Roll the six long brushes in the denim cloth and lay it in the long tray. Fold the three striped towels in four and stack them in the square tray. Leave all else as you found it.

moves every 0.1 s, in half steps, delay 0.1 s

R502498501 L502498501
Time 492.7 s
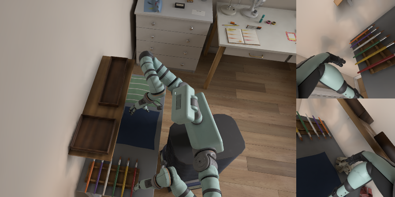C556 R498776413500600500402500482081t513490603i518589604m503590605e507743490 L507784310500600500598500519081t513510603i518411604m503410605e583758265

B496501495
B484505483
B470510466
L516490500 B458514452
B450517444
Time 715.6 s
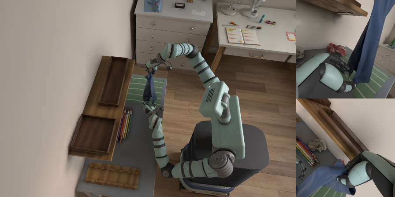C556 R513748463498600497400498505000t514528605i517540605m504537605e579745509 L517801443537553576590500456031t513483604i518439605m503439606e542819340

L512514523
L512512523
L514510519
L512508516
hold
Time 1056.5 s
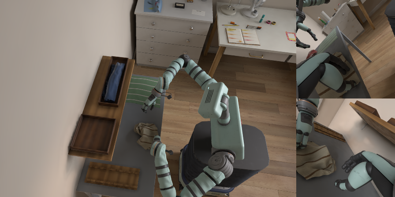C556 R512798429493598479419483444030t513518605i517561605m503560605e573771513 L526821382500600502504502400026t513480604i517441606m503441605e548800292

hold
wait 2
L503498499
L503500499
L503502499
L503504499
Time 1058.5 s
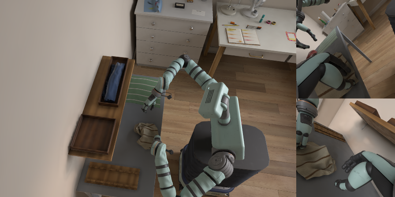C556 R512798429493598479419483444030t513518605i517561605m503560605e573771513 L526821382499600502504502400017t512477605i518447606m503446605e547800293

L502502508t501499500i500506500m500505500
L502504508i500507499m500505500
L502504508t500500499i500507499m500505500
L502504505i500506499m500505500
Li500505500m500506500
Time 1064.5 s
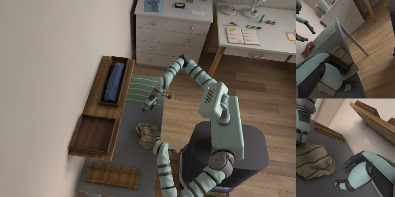C556 R512798429493598479419483444030t513518605i517561605m503560605e573771513 L527821377501600492514492401026t513480604i518442605m503442605e547793290

L505498498
hold
hold
L503488495506498501500i500499501
L506480490515496502500
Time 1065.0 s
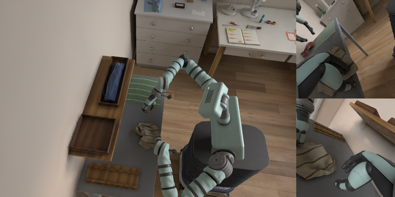C556 R512798429493598479419483444030t513518605i517561605m503560605e573771513 L528821377501600492514492401026t513480604i518442605m503442605e548793289

L510480487521496503500
L511488488525496505500
L511494488527496506500i500501499
L512498486527496506500
L512502486528496504500
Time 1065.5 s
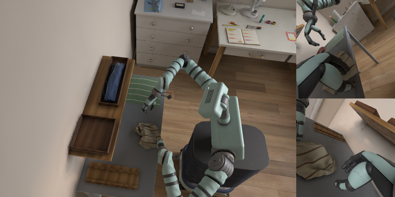C556 R512798429493598479419483444030t513518605i517561605m503560605e573771513 L530818374497599514518514403026t513480604i518442606m503442605e557797281

L514502487528496504500
L513502489527496506500
L511504492527494506500
L508506498527494506500
L507510504527494506500e547566506
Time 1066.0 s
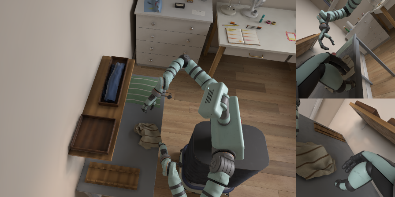C556 R512798429493598479419483444030t513518605i517561605m503560605e573771513 L533819372491592539521540411026t513480604i518442605m503442605e572806273

L506514510526494507500
L503514515526494507500
L502508522518494505500
L502502526
L499498527502500501500
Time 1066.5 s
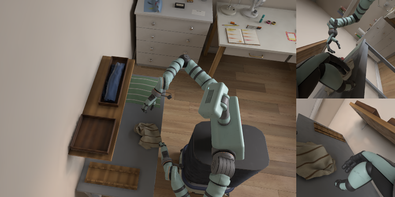C556 R512798429493598479419483444030t513518605i517561605m503560605e573771513 L533822378484581556523558422026t513480604i518442605m503442605e582823277

L498496524
L500494516
hold
hold
L503498499
Lt500498500i500502500m500502500
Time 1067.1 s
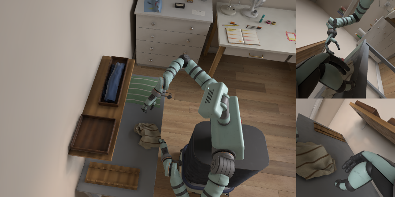C556 R512798429493598479419483444030t513518605i517561605m503560605e573771513 L533822381484581556523558422026t513480604i518442605m503442605e579825280

L501498503t500496500i500504500m500504500
L502496505t500496500
L502496505t500496500i500504500m500504500
L503496504t500496500i500504500m500504500
Li500504500m500504500
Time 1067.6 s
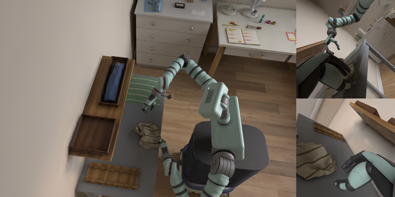C556 R512798429493598479419483444030t513518605i517561605m503560605e573771513 L533822382484581556523558422017t513476604i518447605m503446605e579825280

Lt500497500i500504500m500504500
L502498501t500496500i500504500m500504500
Li500504500m500504500
Lt500496500i500505500m500504500
Lt500496500i500505500m500504500
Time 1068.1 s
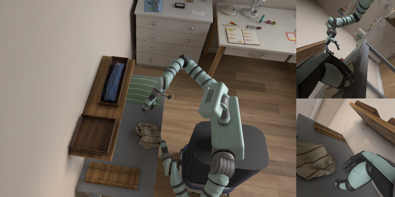C556 R512798429493598479419483444030t513518605i517561605m503560605e573771513 L533822382484581556523558422006t513471604i518452605m503452605e579825281

Lt500496500i500505500m500505500
Lt500496500i500505499m500505500
Lt500495500i500506499m500505500
Lm500506500
Lt500493500i500505499
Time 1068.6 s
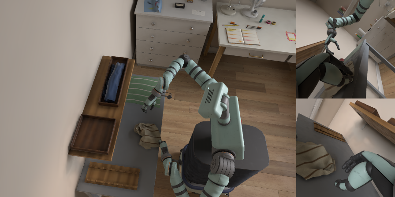C556 R512798429493598479419483444030t513518605i517561605m503560605e573771513 L533822382484581556523559422000t513468605i518457606m503457606e579825281

Lt500493498i499503499m500503499
Lt501485495i498508497m501506497
L502498501t502478492i498512495m501509496
Lt503478491i498513494m501509495
hold
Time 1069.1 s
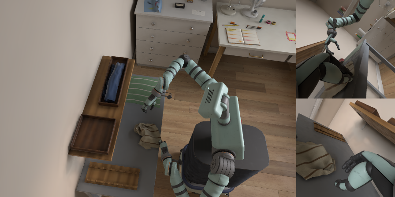C556 R512798429493598479419483444030t513518605i517561605m503560605e573771513 L533822382484581556523559422000t512466605i516459605m502459606e579825281

Lt503480492m502508496
hold
hold
R504494505497502498500 L499488502498498499500
R508492514491506495500 L495476502
R512488523486510492500 L491460504498496499500
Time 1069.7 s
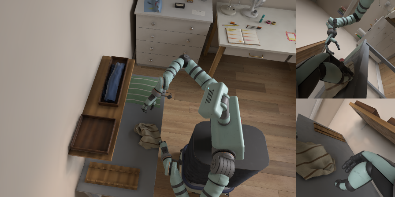C556 R512797430494597478418483446030t513518605i517561605m503560605e575771514 L532820382484582556523558422000t513465605i520460605m503461606e576823280

R518484530483512490500 L487446507496494500500
R517484532481512489500 L483438511493492496500
R516486529481512489500 L481436514494488494500e438458516
R514486524481512489500 L478434515494484494500e440458522
R513488521481512489500 L478434515494484494500
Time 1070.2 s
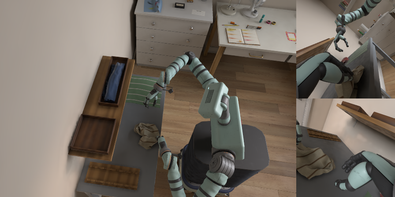C556 R516794436499593463411482457030t513518605i517561605m503560605e583770519 L528807384483584551530554421000t514465605i520460605m503461606e565814282

R513486521482512492500 L480434516492484493500
R515488522482512492500 L480436516493482492500
R516488520482512492500 L478434515495482493500
R515488518482512492500 L480434516495484493500
R514488517483510490500 L480434516492484493500
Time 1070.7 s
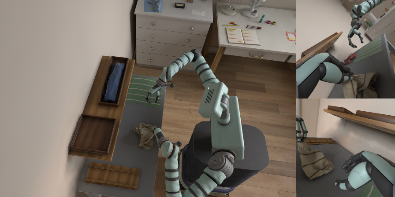C556 R519791442501585447406483471030t513518605i517561605m503560605e593768523 L521790389481589542546546424000t514465605i520460605m503462606e550797288

R515488515483510490500 L482434515492484493500
R514490512483510493500 L485432515495484493500e468440537
R512492511486510497500 L488432514498482492500
R511492509488510498500 L490432513496482491500
R510490506489510496500 L491430511495484493500
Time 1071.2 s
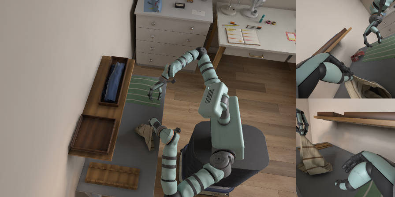C556 R522789446501575434402486483030t513518605i517561605m503560605e602765525 L516773393483592534561537430000t514465605i520460605m503462606e540778297

R510492506489508496500 L491430511495484493500
R510492506488508498500 L491430511496482491500
R510492506488510498500 L493430512496482491500
R511492504489510496500 L493432512498482492500
R511492504490508497500 L493432512498482492500
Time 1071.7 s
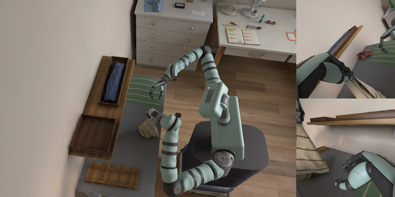C556 R524787447497567426401488493030t513518605i517561605m503560605e608761526 L513755396486595527574528439000t514465605i520460605m503462606e538759307

R510494503489508499500 L492430510496484491500
R510494503488510498500 L492432510495484493500
R510494503489508496500 L494440510497484494500
R508494502492506498500 L496452507498488495500
R506496501496504500500 L496466503497492496500
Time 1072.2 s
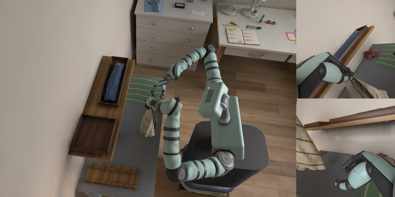C556 R527786448492559420400491503030t513518605i517561605m503560605e614758525 L511737400491597521585519451000t513464605i520460605m503462605e541742318

R504496500498502499500 L500480500
L501492498
hold
hold
hold
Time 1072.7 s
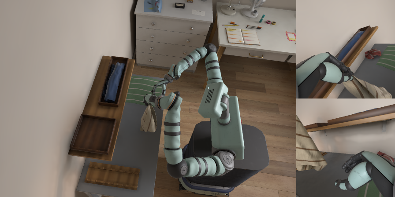C556 R527786449491557418400492505030t513518605i517561605m503560605e615757525 L510733400492598520587517454000t513464605i520460605m503462605e542738321

hold
hold
L503498495
hold
hold
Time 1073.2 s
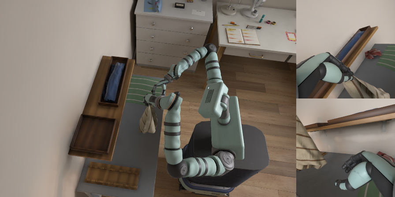C556 R527786449491557418400492505030t513518605i517561605m503560605e615757525 L510733400492598520587517454000t513464605i520460605m503462605e542738321

hold
hold
hold
hold
hold
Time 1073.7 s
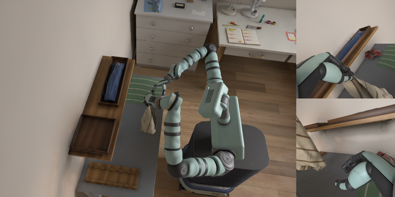C556 R527786449491557418400492505030t513518605i517561605m503560605e615757525 L510733400492598520587517454000t513464605i520460605m503462605e542738321

hold
hold
hold
hold
hold
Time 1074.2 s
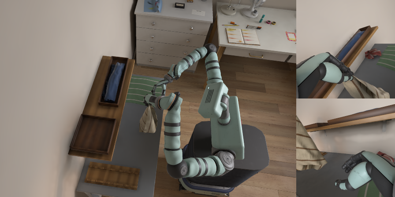C556 R527786449491557418400492505030t513518605i517561605m503560605e615757525 L510733400492598520587517454000t513464605i520460605m503462605e542738321

hold
hold
hold
hold
hold
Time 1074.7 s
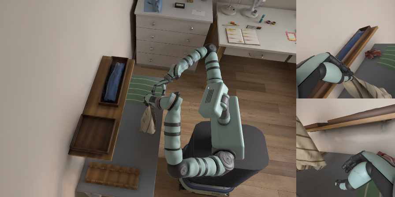C556 R527786449491557418400492505030t513518605i517561605m503560605e615757525 L510733400492598520587517454000t513464605i520460605m503462605e542738321

hold
hold
hold
hold
hold
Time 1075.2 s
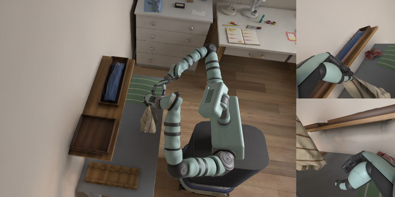C556 R527786449491557418400492505030t513518605i517561605m503560605e615757525 L510733400492598520587517454000t513464605i520460605m503462605e542738321

hold
hold
hold
hold
hold
